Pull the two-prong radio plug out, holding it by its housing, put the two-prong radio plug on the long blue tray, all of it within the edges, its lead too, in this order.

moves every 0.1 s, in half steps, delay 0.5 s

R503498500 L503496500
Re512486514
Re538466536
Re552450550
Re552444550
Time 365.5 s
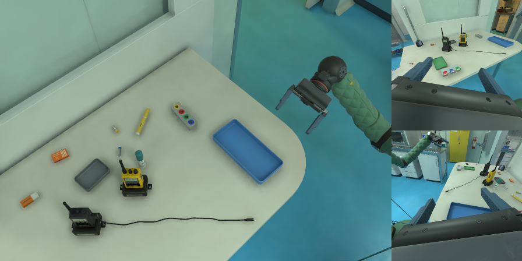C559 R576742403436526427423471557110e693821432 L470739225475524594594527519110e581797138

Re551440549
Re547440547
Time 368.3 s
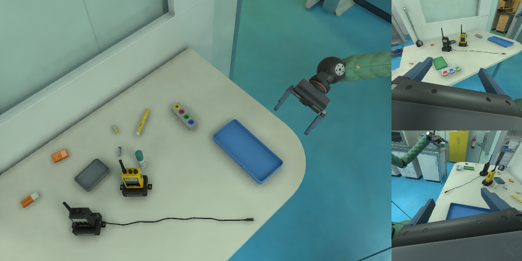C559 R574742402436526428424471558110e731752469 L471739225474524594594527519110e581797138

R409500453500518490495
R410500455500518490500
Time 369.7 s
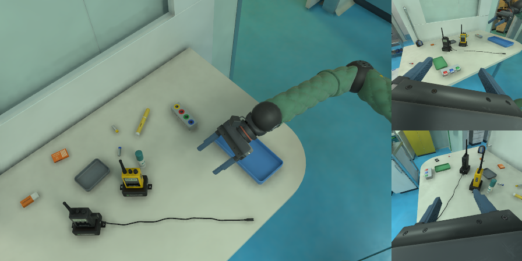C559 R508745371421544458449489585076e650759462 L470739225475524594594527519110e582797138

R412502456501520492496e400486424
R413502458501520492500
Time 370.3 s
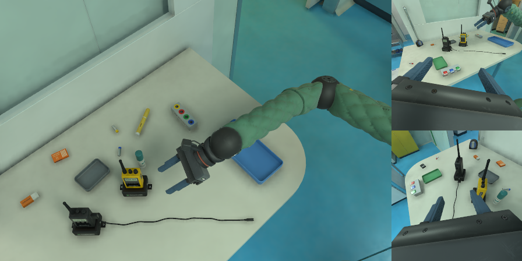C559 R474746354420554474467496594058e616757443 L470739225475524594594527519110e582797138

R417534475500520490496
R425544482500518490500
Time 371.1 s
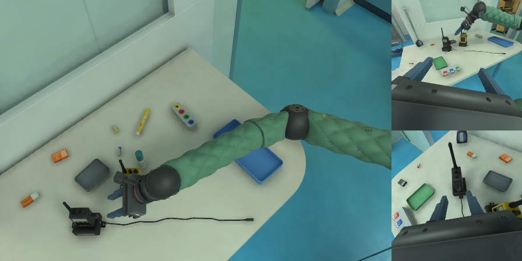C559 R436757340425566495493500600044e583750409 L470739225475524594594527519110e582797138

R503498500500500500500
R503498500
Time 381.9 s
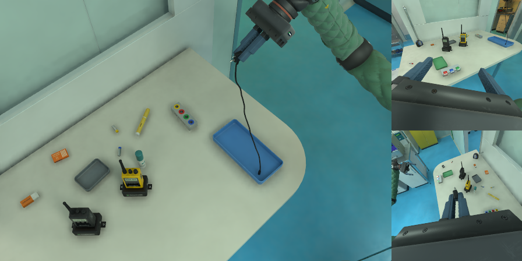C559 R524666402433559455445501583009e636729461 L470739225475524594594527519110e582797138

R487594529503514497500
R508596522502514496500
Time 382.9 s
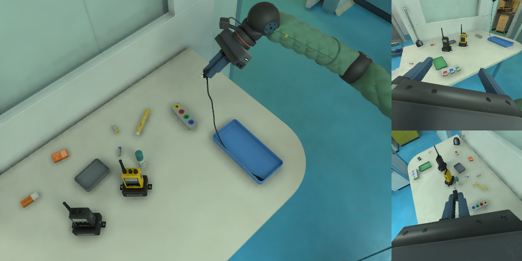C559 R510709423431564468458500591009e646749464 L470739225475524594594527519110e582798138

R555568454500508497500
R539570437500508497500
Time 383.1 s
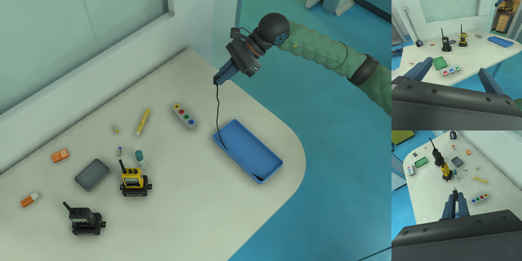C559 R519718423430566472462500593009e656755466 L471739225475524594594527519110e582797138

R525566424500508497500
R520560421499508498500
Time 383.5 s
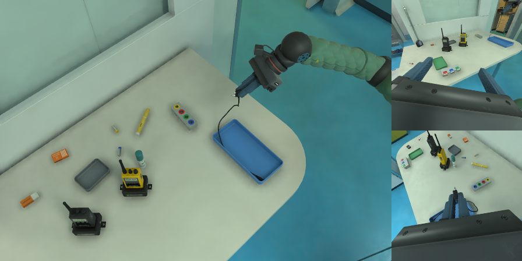C559 R536732421429567477468500595009e676762469 L471739225474524594594527519110e582797138

R517534405499504498500
R516532403499504498500
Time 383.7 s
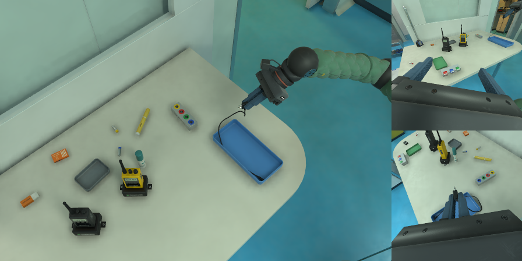C559 R540740414429568479471500596009e679765468 L471739225474524594594527519110e582797138

R517532405502504499500
R522538414502506499500
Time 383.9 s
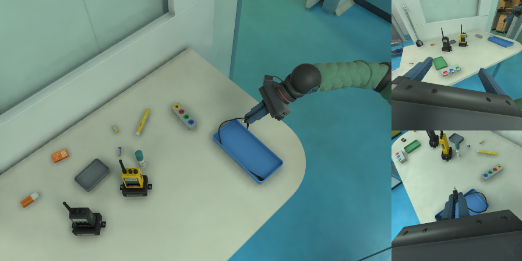C559 R542747405429568481475500597009e679769467 L470739225475524594594527519110e582797138

R532550463500506500500
R538562518500508500500
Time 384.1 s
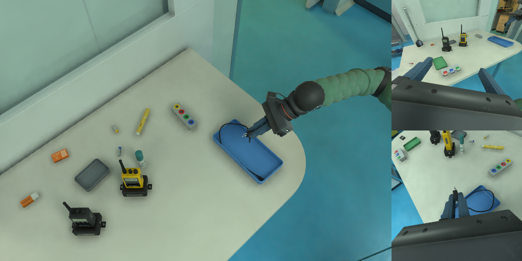C559 R544752395429568483477500597009e677773465 L470739225475524594594527519110e582797138

R535560552
R525554558500504500500
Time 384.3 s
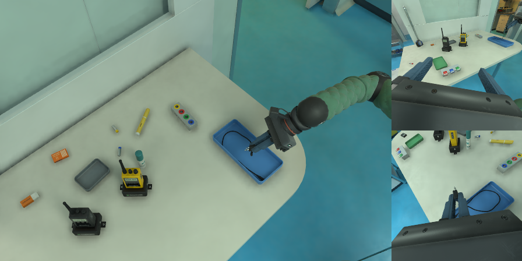C559 R545756384429568484479501598009e672776462 L470739225475524594594527519110e582797138

R513548554499504498500
R507542546
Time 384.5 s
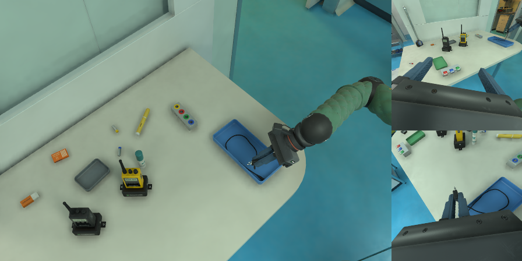C559 R547760374429569486481500598009e667780459 L470739225475524594594527519110e582797138

R504540546500502500500
R506536545e544494505
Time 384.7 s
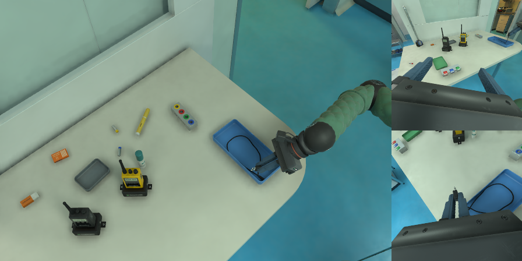C559 R551767375428569488484500599009e674784459 L470739225475524594594527519110e581797138

R507528536501502502500e532494504
R506524529
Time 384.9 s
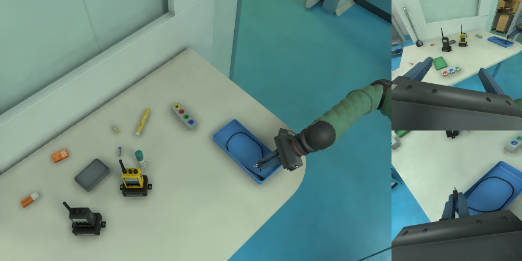C559 R554774382428569489485500599009e683784460 L471739225474524594594527519110e582797138

R503514516
hold
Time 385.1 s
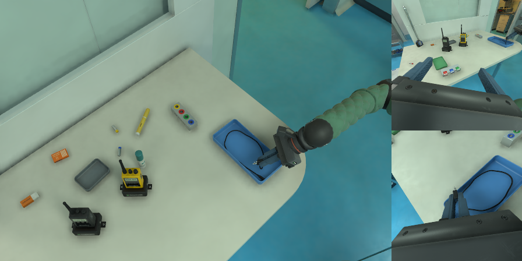C559 R554778386429569490486501599009e689784461 L470739225474524594594527519110e582797138

R503498500
hold
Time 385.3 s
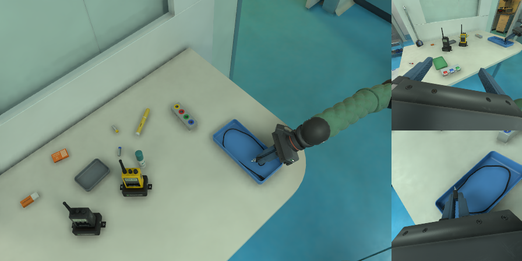C559 R554783391428569490487501599009e695784461 L470739225475524594594527519110e582797138

hold
hold
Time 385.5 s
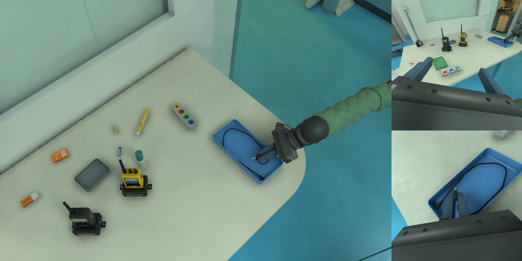C559 R555786394428569491488500599009e698783462 L470739225475524594594527519110e582797138

hold
R502500499
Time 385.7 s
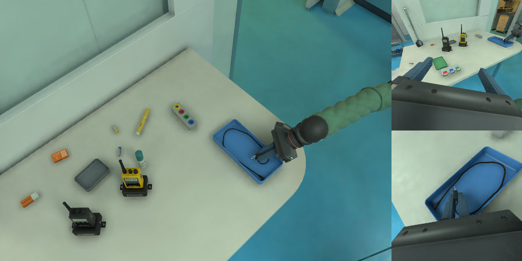C559 R555786395428569491488500599009e699783462 L470739225475524594594527519110e581797138

hold
hold
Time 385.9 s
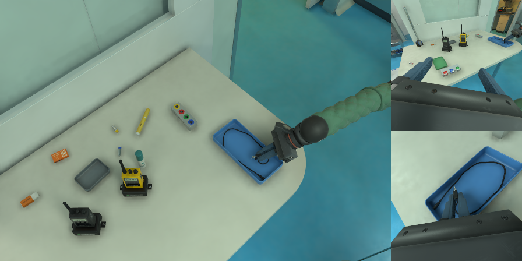C559 R555786395428569491488500599009e699783462 L470739225475524594594527519110e581797138

hold
hold
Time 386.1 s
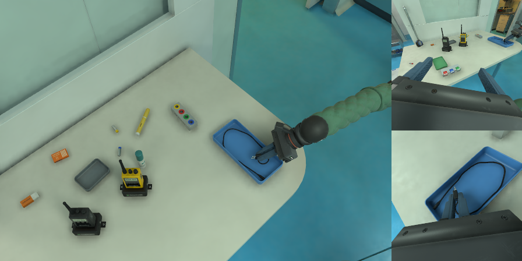C559 R555786395428569491488500599009e699783462 L470739225475524594594527519110e581797138

hold
hold
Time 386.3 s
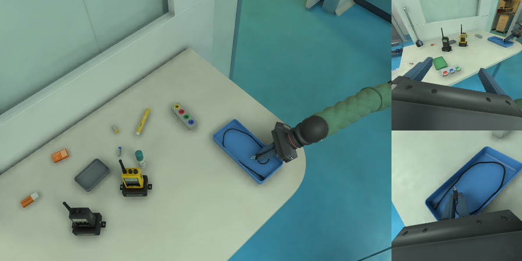C559 R555786395428569491488500599009e698783462 L470739225475524594594527519110e581797138

hold
hold
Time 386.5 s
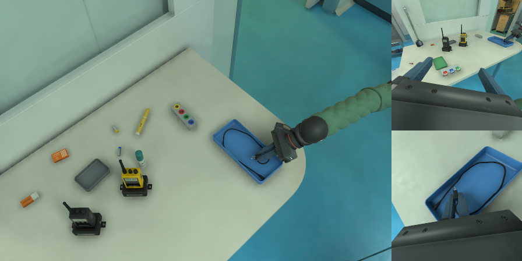C559 R554786395428569491488500599009e698783462 L470739225475524594594527519110e581797138

hold
hold
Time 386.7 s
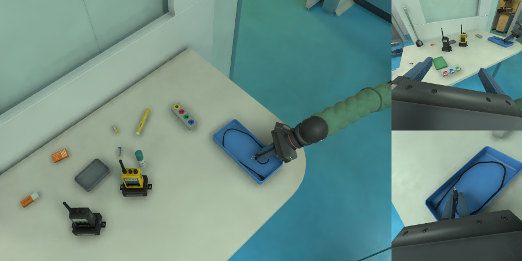C559 R555786395428569491488500599009e698783462 L470739225475524594594527519110e581797138

hold
hold
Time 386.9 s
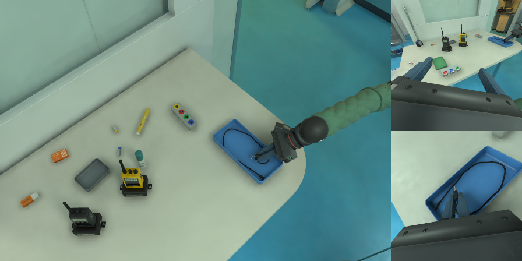C559 R555786395428569491488500599009e698783462 L470739225475524594594527519110e581797138

hold
hold
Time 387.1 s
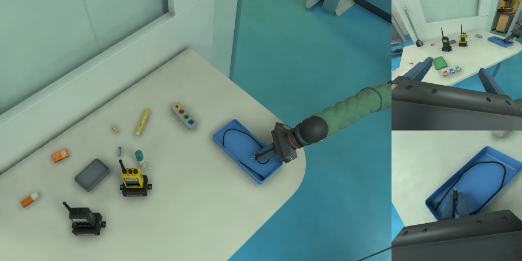C559 R555786395428569491488500599009e698783462 L470739225475524594594527519110e581797138

hold
R501498502500500500521
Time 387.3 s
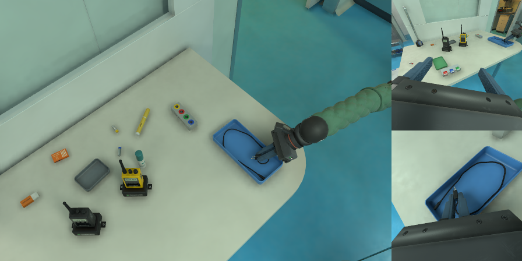C559 R555786395428569491488500599009e698783462 L470739225475524594594527519110e581797138

hold
hold
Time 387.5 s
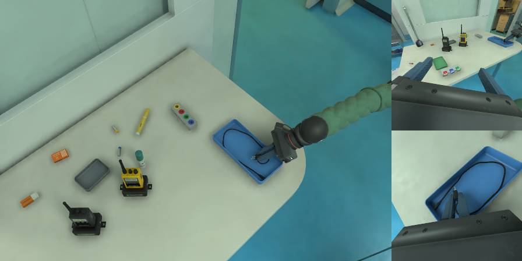C559 R555786395428569491488500599009e698783462 L470739225475524594594527519110e581797138

R504496502
hold
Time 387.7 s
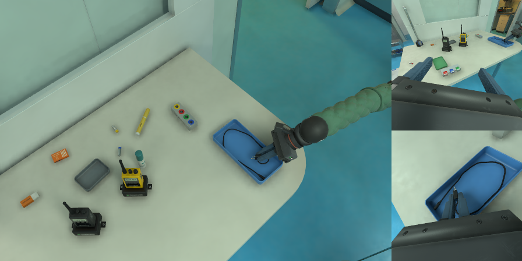C559 R555786395428569491488500599009e698783462 L470739225475524594594527519110e581797138

R504486502
R505470503
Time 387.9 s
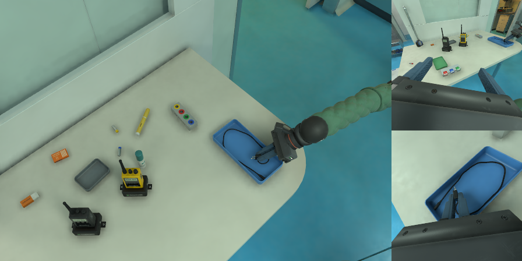C559 R554786395428569491488500599009e698783462 L470739225475524594594527519110e581797138

R509448505
R515426508500500503500
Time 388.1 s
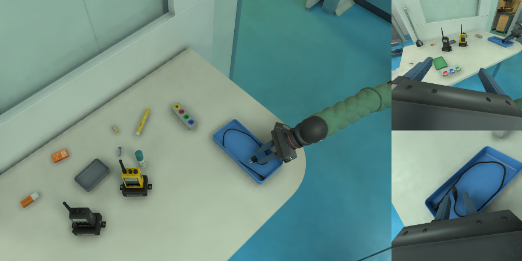C559 R554787395428569491488500599030e698783462 L470739225475524594594527519110e581797138

R520414515
R527410519500500503500e504452520
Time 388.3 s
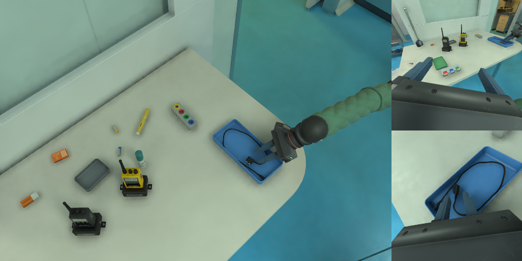C559 R555786395428569491488500599030e698783462 L470739225475524594594527519110e581797138

R532410526e516448523
R536416527498500501500e524454519
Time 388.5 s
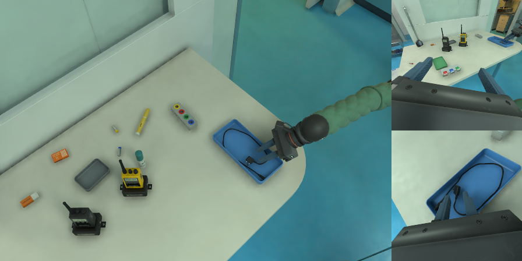C559 R555784396428569491488500599030e698782462 L470739225475524594594527519110e581797138

R532430523498500501500e520462515
R523452518500500503500
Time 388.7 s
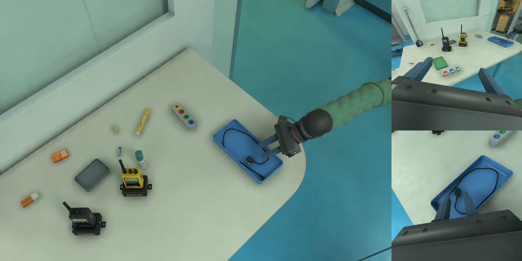C559 R556776396428568491488500599030e698779464 L470739225475524594594527519110e581797138

R513472510
hold
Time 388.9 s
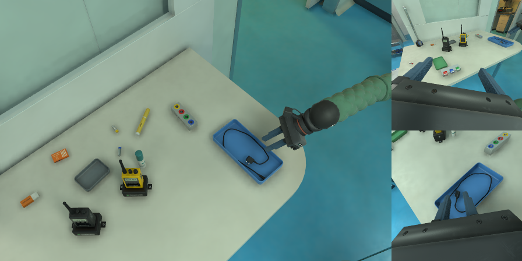C559 R559766398427568491488500599030e698773466 L470739225475524594594527519110e581797138

hold
hold
